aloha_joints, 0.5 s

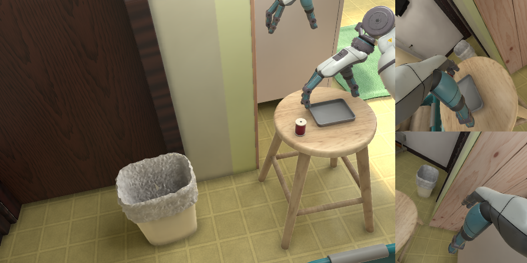R joints 47 52 -16 138 32 -88 44, 596 -266 662, 0 0 -100, 100 0 0, 119, tips 21 -14 152, 30 130 154, 6 130 155. L joints 46 11 -54 128 -31 -113 50, 497 -18 539, -1 18 -98, -97 -24 -3, 119, tips 20 22 148, 30 -140 148, 6 -137 150. Torso joints 214. Camera 731 880 1281, 16 -71 -69, -99 -9 -14
[0.797, 0.187, -0.940, 2.240, -0.538, -1.976, 0.879, 1.00, 0.020, 0.022, 0.148, 0.030, -0.140, 0.148, 0.006, -0.137, 0.150, 0.825, 0.900, -0.273, 2.411, 0.557, -1.538, 0.768, 1.00, 0.021, -0.014, 0.152, 0.030, 0.130, 0.154, 0.006, 0.130, 0.155, 0.214]

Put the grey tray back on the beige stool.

[0.758, 0.079, -0.864, 2.299, -0.639, -2.013, 0.699, 1.00, 0.023, 0.026, 0.144, 0.030, -0.142, 0.146, 0.006, -0.143, 0.147, 0.825, 0.901, -0.272, 2.412, 0.558, -1.538, 0.768, 1.00, 0.021, -0.014, 0.152, 0.030, 0.130, 0.154, 0.006, 0.130, 0.155, 0.213]
